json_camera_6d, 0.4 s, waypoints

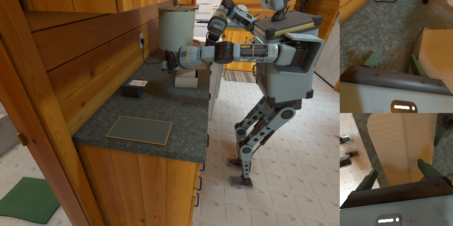R 220 -345 1296, -32 77 56, -94 -31 -11, 110. L -7 -303 1325, -13 6 99, 99 7 13, 74. Base. Camera 564, 1 -83 -56
{"right": {"position": [0.220, -0.345, 1.296], "rotation": [-0.086, 0.564, -0.821, -0.944, -0.310, -0.114], "gripper": 0.110}, "left": {"position": [-0.007, -0.303, 1.325], "rotation": [0.057, -0.996, 0.072, 0.989, 0.066, 0.129], "gripper": 0.074}, "base": [0.000, 0.000, 0.000]}

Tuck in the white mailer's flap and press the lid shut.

{"right": {"position": [0.224, -0.330, 1.306], "rotation": [-0.090, 0.557, -0.826, -0.940, -0.321, -0.114], "gripper": 0.110}, "left": {"position": [-0.007, -0.303, 1.325], "rotation": [0.049, -0.996, 0.070, 0.989, 0.058, 0.135], "gripper": 0.074}, "base": [0.000, 0.000, 0.000]}
